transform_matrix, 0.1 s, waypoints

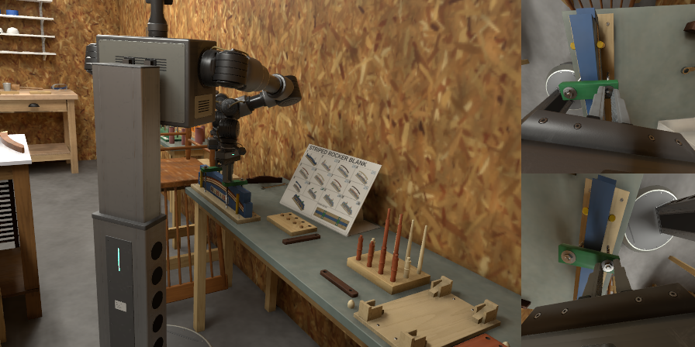R 353 -120 148, 0 0 -100, -98 19 0, 20. L 547 20 148, 0 0 -100, 60 -80 0, 13. Base. Camera -1223 -902 667, 89 36 -27, 39 -92 5
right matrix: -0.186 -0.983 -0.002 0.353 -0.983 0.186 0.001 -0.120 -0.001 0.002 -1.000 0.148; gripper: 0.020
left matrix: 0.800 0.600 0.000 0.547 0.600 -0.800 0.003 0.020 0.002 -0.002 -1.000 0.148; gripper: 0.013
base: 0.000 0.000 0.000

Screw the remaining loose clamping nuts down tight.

right matrix: 0.281 -0.960 -0.002 0.353 -0.960 -0.281 0.000 -0.120 -0.001 0.002 -1.000 0.148; gripper: 0.019
left matrix: 0.940 0.341 -0.007 0.547 0.341 -0.940 0.004 0.020 -0.006 -0.006 -1.000 0.148; gripper: 0.000
base: 0.000 0.000 -0.001
